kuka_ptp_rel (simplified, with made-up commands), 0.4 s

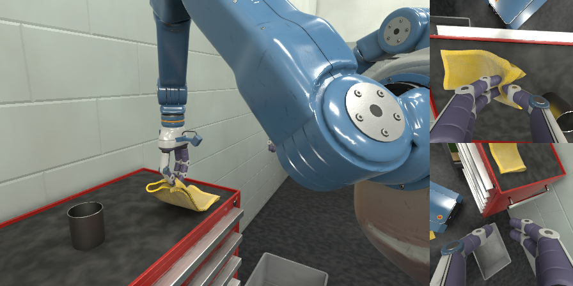R joints 128 -8 71 46 -54 -49, 669 -40 142, 10 53 -85, 86 38 33, 28, tips 0 -23 146, 12 22 146, -12 22 147. L joints 145 22 99 -26 -46 -40, 542 340 122, 0 0 -100, -71 71 0, 0, tips 0 8 145, 12 -8 146, -12 -8 146. Torso joints 833. Camera -124 415 389, 93 -26 -24, -27 -96 1

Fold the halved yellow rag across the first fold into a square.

R: PTP_REL {A1 0.06, A2 0.13, A3 0.14, A4 0.01, A5 0.01, A6 -0.16}
R: GRIP(28.1)
L: PTP_REL {A1 0.04, A2 -0.26, A3 0.09, A4 0.18, A5 0.06, A6 0.05}
